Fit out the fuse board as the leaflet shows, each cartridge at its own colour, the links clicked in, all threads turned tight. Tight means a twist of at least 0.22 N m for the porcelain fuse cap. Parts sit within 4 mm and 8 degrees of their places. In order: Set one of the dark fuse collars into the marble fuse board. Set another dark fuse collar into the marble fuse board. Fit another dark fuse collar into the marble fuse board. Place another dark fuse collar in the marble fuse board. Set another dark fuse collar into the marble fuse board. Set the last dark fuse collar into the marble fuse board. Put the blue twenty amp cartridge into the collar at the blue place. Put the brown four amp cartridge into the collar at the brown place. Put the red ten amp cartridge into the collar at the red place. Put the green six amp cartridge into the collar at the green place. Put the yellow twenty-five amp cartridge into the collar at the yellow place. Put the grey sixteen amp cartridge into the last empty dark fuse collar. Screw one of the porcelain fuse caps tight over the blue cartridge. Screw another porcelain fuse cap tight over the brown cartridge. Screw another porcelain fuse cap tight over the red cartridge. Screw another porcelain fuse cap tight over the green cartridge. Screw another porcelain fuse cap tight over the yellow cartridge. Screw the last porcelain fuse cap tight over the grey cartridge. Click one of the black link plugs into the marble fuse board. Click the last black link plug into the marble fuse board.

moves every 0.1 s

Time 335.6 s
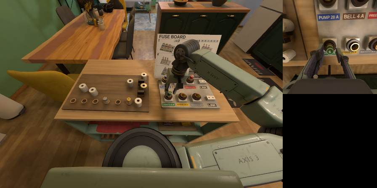C553 R543608338500600500600500494036e588557260 E501553

R484461498500502500500
R465467496500508500500
R448483493500515500500e489473521
R438497492500521500500e486472527
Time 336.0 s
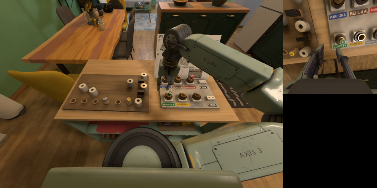C553 R527595336501600501598499479036e585548265 E501553

R435503492499524500500e483474534
R436507492499525501500e483489542
R435508492500525501500e482500549
R440509492500523501500e480503549
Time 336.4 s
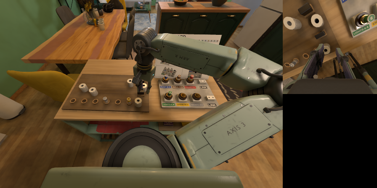C553 R500597332501600500585499447036e578541282 E501553

R445511492500520501500e478505548
R457514494500513501500e481512541
R467517496500507501500e484511532
R479518498
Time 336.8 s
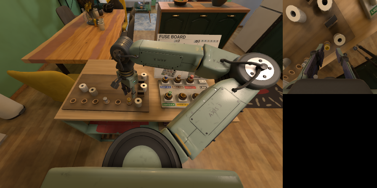C553 R484604330501600500574499433036e569544300 E501553

R488516499
R494512499
R498508500
R500504500
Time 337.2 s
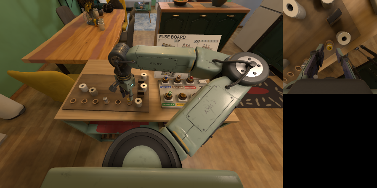C553 R481608330500600500574500433036e567545303 E501553

R500502500
R500501500
hold
hold
R500508500
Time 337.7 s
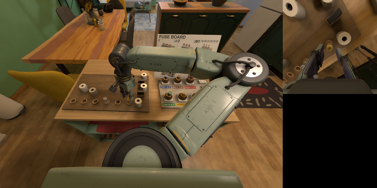C553 R481609330500600500575500433036e568546303 E501553

R499515501
R499519501
R499518500
R500514499
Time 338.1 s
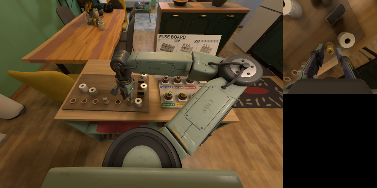C553 R481615330500600500574500433036e567548305 E501553

R500508500
hold
hold
hold
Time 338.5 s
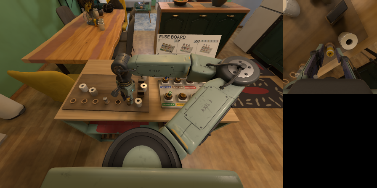C553 R481618330500600500574500433036e567549305 E501553

R500500500500500500480
hold
hold
hold
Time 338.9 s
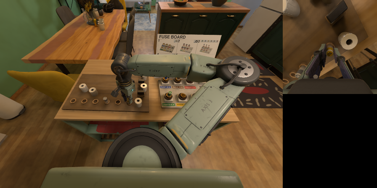C553 R481618330500600500574500433022e567549305 E501553

hold
hold
hold
R500500500500500500495
hold
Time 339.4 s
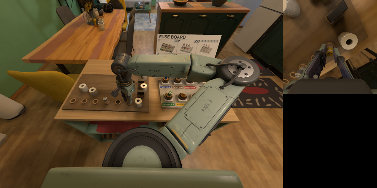C553 R481618330500600500574500433020e567549305 E501553

hold
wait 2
R500492500
R501481500
R502465500
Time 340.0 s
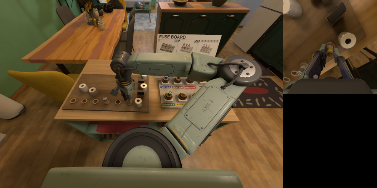C553 R481614330500600500575500433020e568548304 E501553

R506453500
R521452502
R540460504
R555474505
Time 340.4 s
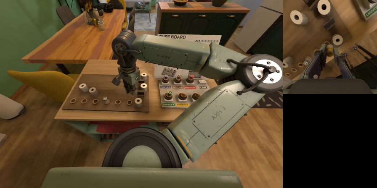C553 R489596331500600500575500433020e572543295 E501553

R562487505
R564496505
R565500506500499499500e521509451
R567501506e515500449
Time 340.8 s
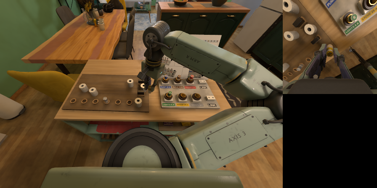C553 R515593333499600500575500434020e583550276 E501553

R566500505e511499453
R565500505e506495458
R566501506e504497464
R562504505e504505473
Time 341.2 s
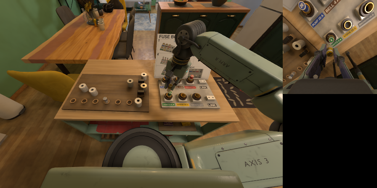C553 R542592335500600500575500434020e586548258 E501553

R558508505e505513481
R547513504500499499500e504513487
R535517503
R521519502
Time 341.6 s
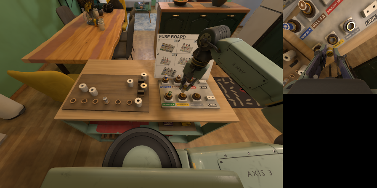C553 R560596336500600500576500435020e588553252 E501553

R512518501
R505514501
R502509500
R500504500
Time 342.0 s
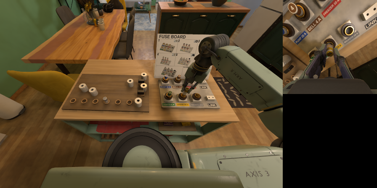C553 R565603337500600500576500435020e589557251 E501553

R499502500
hold
hold
hold
R500502500
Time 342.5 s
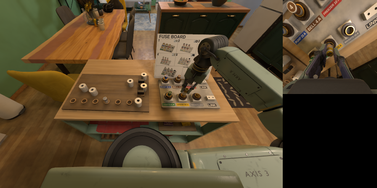C553 R565603337500600500576500435020e589557251 E501553

R500505500
R500507500
R500507500
R500509500
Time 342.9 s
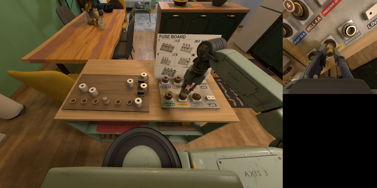C553 R565606337500600500576500435020e589558251 E501553

R500511500
R500512500
R500510500
hold
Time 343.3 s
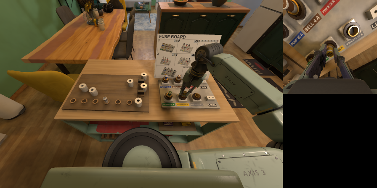C553 R565610337500600500576500435020e589560251 E501553

hold
R500500500
hold
R500500500500500500516
hold
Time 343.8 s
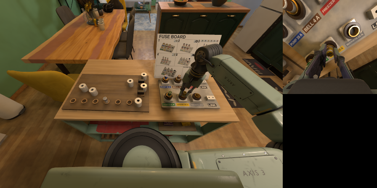C553 R565611337500600500576500435021e589561251 E501553

hold
hold
hold
hold
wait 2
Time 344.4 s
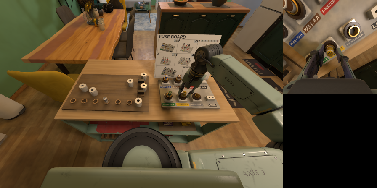C553 R565611337500600500576500435036e589561251 E501553

R500492500
R499482500
R493468499
R483459499
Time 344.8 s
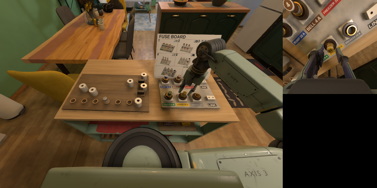C553 R564606337500600500576500435036e589557251 E501553

R463466499500499500500
R446482498500498500500
R437495497500496500500
R435501496499494501500
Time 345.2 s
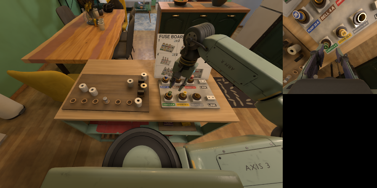C553 R544594336501600500578500437036e587550258 E501553

R434503496499493501500e492488533
R433504497500493501500e488486538
R433504497500494501500e485485541
R435504497500494501500
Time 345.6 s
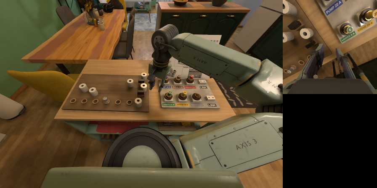C553 R517596335501600500583499444036e582544273 E501553

R434504497500493501500
R434504497500493501500e474498555
R433504497500493501500e469504559
R435504497500494501500e463501555
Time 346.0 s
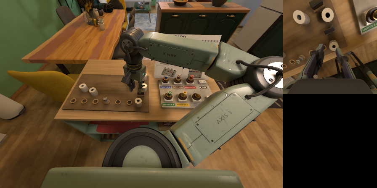C553 R490597334501600500588499453036e571542296 E501553

R434503497500493501500e456500554
R435503497500494501500e453508553
R437506497500495501500e450507548
R443508497500496501500
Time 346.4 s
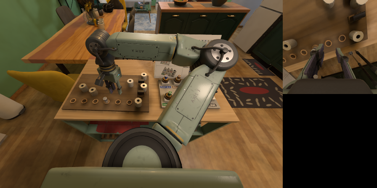C553 R463599332501600499592499460036e551543318 E501553

R453511498
R465515499
R478517500
R487516500
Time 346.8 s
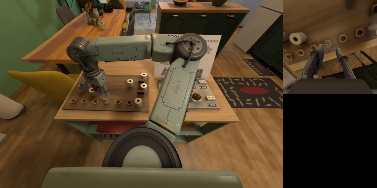C553 R447605332500600500593499462036e537543327 E501553

R494512500
R498508500
R500505500
R500503500
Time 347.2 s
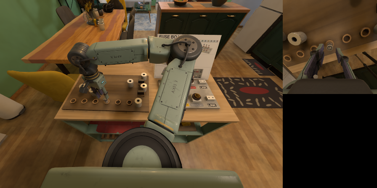C553 R445609332500600500593500462036e536545328 E501553

hold
hold
hold
R500507500
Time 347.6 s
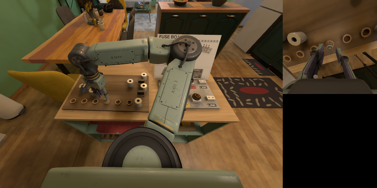C553 R445609332500600500593500462036e536545328 E501553

R499515500
R499519500
R500518500
R500513500
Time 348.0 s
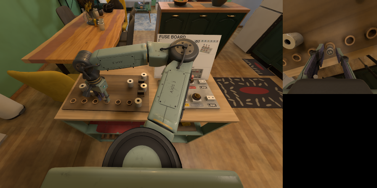C553 R445617332500600500593500462036e535548329 E501553

R500508500
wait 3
R500500500500500500480
hold
hold
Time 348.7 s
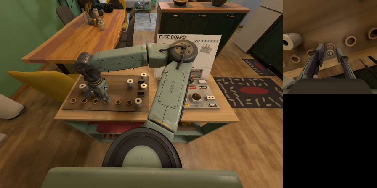C553 R445618332500600500593500462036e535549330 E501553

hold
hold
hold
hold
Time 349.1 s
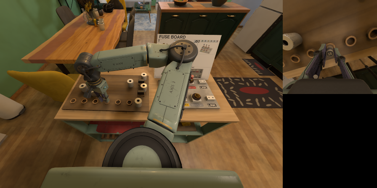C553 R445618332500600500593500462021e535549330 E501553

hold
hold
R500500500500500500495
hold
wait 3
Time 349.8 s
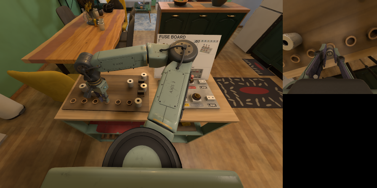C553 R445618332500600500593500462020e535549330 E501553

R500491500
R500481500
R502464501
R507452501
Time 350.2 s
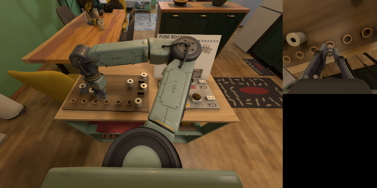C553 R446607332500600500593500462020e536545328 E501553

R523452501
R542462501
R557476502
R565487502
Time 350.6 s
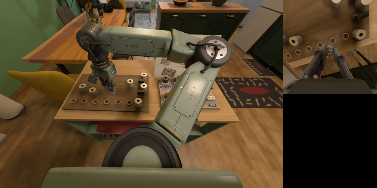C553 R464593333499600500593501462020e550541318 E501553

R565497503
R567500503
R567501503500499499500
R567501502e540509447
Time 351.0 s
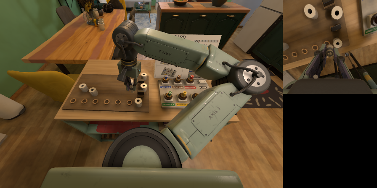C553 R491593333499600500593501463020e571549301 E501553

R566501502e533500443
R567500502e527495440
R567500503e521497443
R566501503e516501449
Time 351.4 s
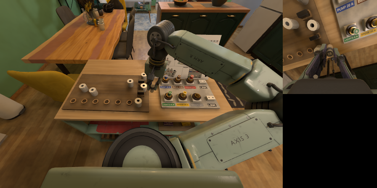C553 R519593334499600500593501463020e583549276 E501553

R566501503e510496452
R566500503e507497457
R567500503e506504464
R567501502500499499500e502497467
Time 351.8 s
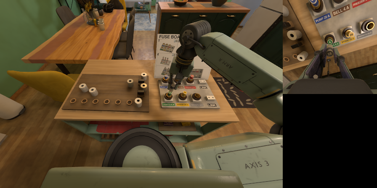C553 R546593335499600500593501463020e587550258 E501553

R567501503e500494472
R566500503
R564503503
R559507503
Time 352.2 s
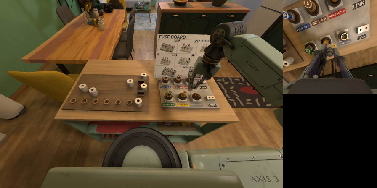C553 R572593336499600500593501464020e587550249 E501553

R548512502
R536516501
R523519502
R512518502
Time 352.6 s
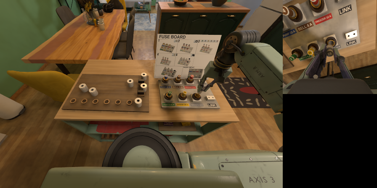C553 R586600336500600500593500464020e588555248 E501553

R505514501
R502510500
R500505500
hold
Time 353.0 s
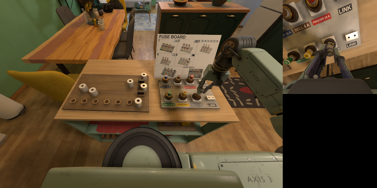C553 R587603336500600500593500464020e589557247 E501553

R500501500
hold
hold
hold
R500502500
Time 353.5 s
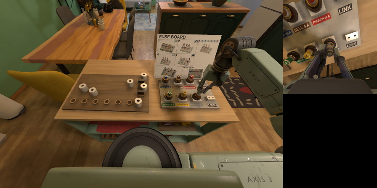C553 R587603336500600500593500464020e589557247 E501553

R500505500
R500507500
R500507500
R500509500
